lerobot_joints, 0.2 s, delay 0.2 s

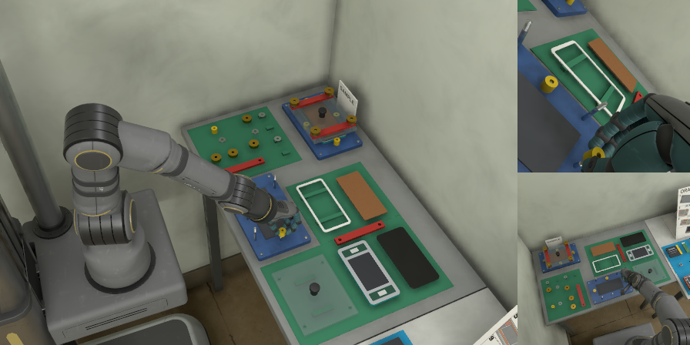R joints 107 10 93 141 26 5 -45, 409 -46 850, -1 0 -100, 100 7 -1, 8, tips 13 30 105, 18 50 106, 4 51 106. Torso joints 475. Base. Camera 89 -765 1923, 23 62 -75, 94 -35 0
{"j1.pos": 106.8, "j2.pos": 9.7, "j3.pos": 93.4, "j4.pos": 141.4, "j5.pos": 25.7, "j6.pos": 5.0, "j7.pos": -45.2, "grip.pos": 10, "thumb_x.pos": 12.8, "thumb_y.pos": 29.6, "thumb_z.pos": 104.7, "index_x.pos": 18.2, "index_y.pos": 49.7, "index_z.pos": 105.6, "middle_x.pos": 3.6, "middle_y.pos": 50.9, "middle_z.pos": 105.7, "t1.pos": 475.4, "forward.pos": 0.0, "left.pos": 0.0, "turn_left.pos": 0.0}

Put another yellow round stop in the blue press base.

{"j1.pos": 107.1, "j2.pos": 10.0, "j3.pos": 93.7, "j4.pos": 142.0, "j5.pos": 25.6, "j6.pos": 4.3, "j7.pos": -45.2, "grip.pos": 0, "thumb_x.pos": 14.8, "thumb_y.pos": 39.6, "thumb_z.pos": 101.7, "index_x.pos": 17.6, "index_y.pos": 43.7, "index_z.pos": 103.5, "middle_x.pos": 3.9, "middle_y.pos": 46.5, "middle_z.pos": 104.0, "t1.pos": 475.4, "forward.pos": 0.0, "left.pos": 0.0, "turn_left.pos": 0.0}
